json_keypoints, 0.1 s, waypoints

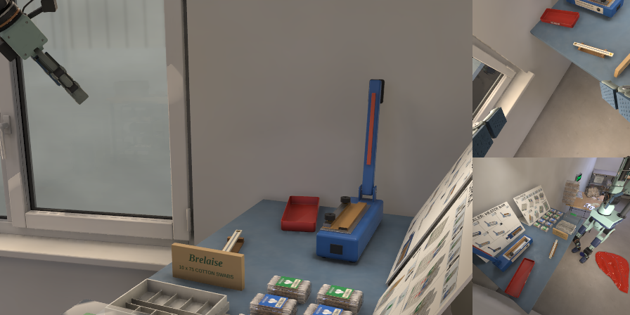R 424 231 385, 65 11 -75, -6 -98 -20, 138. Base. Camera 49 -844 463, 59 78 -20, 80 -60 -1
{"arm": {"points": [346.6, 217.5, 475.1, 429.5, 307.9, 400.3, 419.4, 153.3, 369.2]}, "base": [0.0, 0.0, 0.000]}

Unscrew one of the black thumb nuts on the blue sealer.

{"arm": {"points": [346.5, 217.5, 475.3, 429.5, 307.9, 400.5, 419.3, 153.3, 369.3]}, "base": [5.1, 8.0, -0.013]}
